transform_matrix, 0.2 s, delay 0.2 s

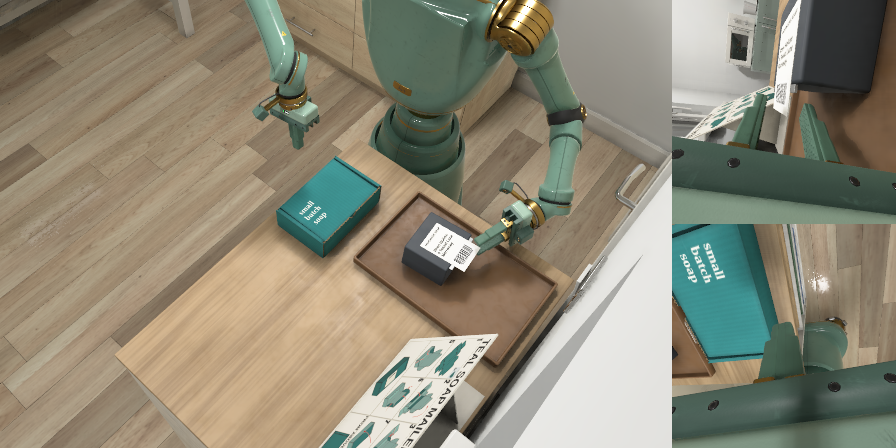R 527 -43 956, 6 14 -99, 1 -99 -14, 0. L 443 428 886, 92 -35 -18, -16 7 -98, 36. Base. Camera 1219 616 2061, -43 -34 -84, -64 77 2
right matrix: 0.998 0.007 0.065 0.527 -0.002 -0.990 0.144 -0.043 0.065 -0.144 -0.987 0.956; gripper: 0.000
left matrix: -0.354 -0.162 0.921 0.443 -0.935 0.075 -0.346 0.428 -0.013 -0.984 -0.178 0.886; gripper: 0.036
base: 0.000 0.000 0.000

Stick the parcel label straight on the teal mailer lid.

right matrix: 0.998 0.007 0.064 0.527 -0.002 -0.990 0.144 -0.043 0.065 -0.144 -0.987 0.955
left matrix: -0.352 -0.165 0.921 0.451 -0.936 0.076 -0.344 0.425 -0.013 -0.983 -0.181 0.885
